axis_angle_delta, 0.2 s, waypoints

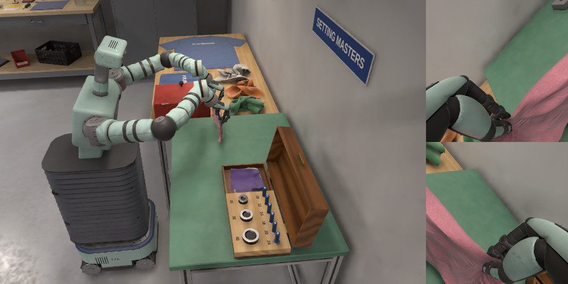R 639 -93 987, -1 -1 -100, 100 6 -1, 0, tips 12 31 104, 20 40 105, 4 40 105. L 637 91 986, 0 0 -100, -100 -2 0, 0, tips 12 -30 105, 18 -40 105, 3 -40 105. Base. Camera 482 -1397 1847, 7 80 -60, 100 -10 -2

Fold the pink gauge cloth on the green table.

right position: 1.1 -0.1 1.2; rotation: 0.37 -0.70 -0.61 0.8; gripper: 0.1; thumb: 0.1 1.1 -0.4; index: -0.3 -0.8 -0.4; middle: 0.0 -0.2 -0.1
left position: 1.1 0.0 1.1; rotation: -0.24 -0.93 -0.27 0.3; thumb: 0.1 -1.3 -0.4; index: -0.1 0.7 -0.3; middle: 0.0 0.3 -0.2
